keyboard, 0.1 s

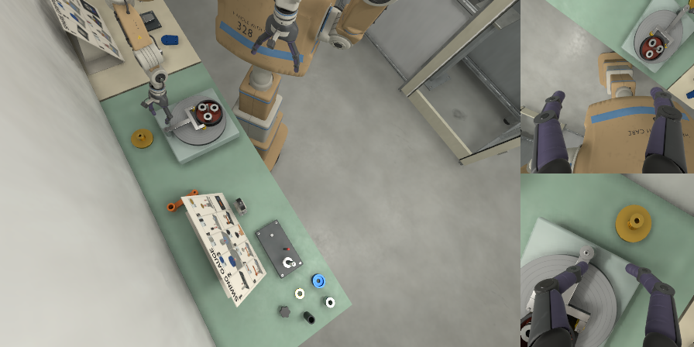R -358 999 565, -18 95 -25, -83 0 56, 56, tips 0 -37 146, 0 36 146. L 108 613 573, 0 100 0, -92 0 39, 126, tips 0 75 146, 0 -74 147. Base. Camera 1144, 9 95 30, 100 -10 0

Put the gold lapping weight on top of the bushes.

R> a24 f4 s9 k1 q1 j1
